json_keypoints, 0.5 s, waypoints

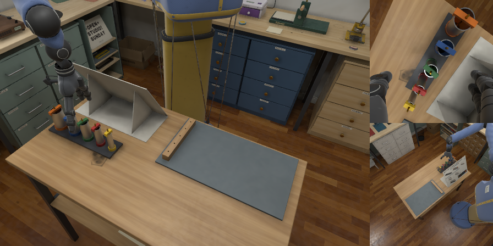R 473 -643 173, 0 -1 -100, -96 27 0, 152, tips 0 -92 176, 15 90 178, -15 90 178. Base. Camera 1317 -474 853, -68 22 -70, 28 96 3
{"arm": {"points": [473.0, -641.8, 293.4, 556.1, -666.4, 173.7, 390.3, -619.6, 173.0], "thumb": [0.0, -92.1, 176.4], "index": [15.2, 90.3, 178.0], "middle": [-15.2, 89.9, 177.9]}, "base": [0.0, 0.0, 0.000]}

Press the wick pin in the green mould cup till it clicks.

{"arm": {"points": [473.8, -644.8, 198.8, 553.9, -677.6, 79.1, 393.4, -614.9, 78.5], "thumb": [0.0, -92.1, 176.6], "index": [15.2, 90.9, 177.8], "middle": [-15.2, 90.2, 177.7]}}
